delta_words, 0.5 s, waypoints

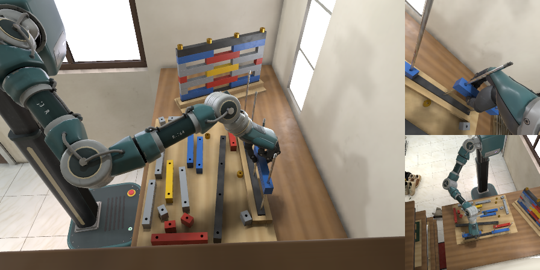R 157 575 493, 8 99 -11, 100 -7 6, 17, tips 15 32 123, 24 64 125, 7 64 125, -10 43 55, -22 42 51. Base. Camera 743, -1 70 72, 100 2 0

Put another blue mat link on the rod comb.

R down 96 tipaway 0 close 15t500513496i499493498m499493496r500500500l500500500 B499500500
